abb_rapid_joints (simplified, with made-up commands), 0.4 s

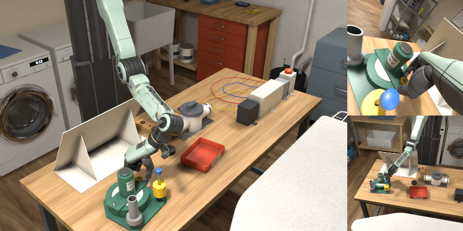R joints 2 31 54 -31 -105 120, 606 -135 922, 0 0 -100, -58 -82 0, 18, tips 20 30 148, 20 82 150, 8 53 88, -14 48 79. Torso joints 831. Base. Camera 1539 -531 1819, -73 43 -53, 51 86 -1
MoveAbsJ [2.4,31.4,53.7,-31.4,-104.8,120.0], v10, fine, tool0;
g_MoveTo 18.3;
Set_thumb [19.6,30.2,148.4];
Set_index [20.4,82.1,149.9];
Set_middle [8.2,53.0,87.6];
Set_ring [-13.6,48.4,79.5];
Set_torso [831.4];
Set_base [0.0,0.0,0.0];

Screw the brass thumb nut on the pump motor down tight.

MoveAbsJ [1.6,28.0,59.4,-33.9,-102.4,112.4], v60, fine, tool0;
g_MoveTo 18.9;
Set_thumb [19.9,29.7,148.6];
Set_index [20.3,82.3,149.8];
Set_middle [7.7,52.0,90.1];
Set_ring [-13.7,48.4,79.7];
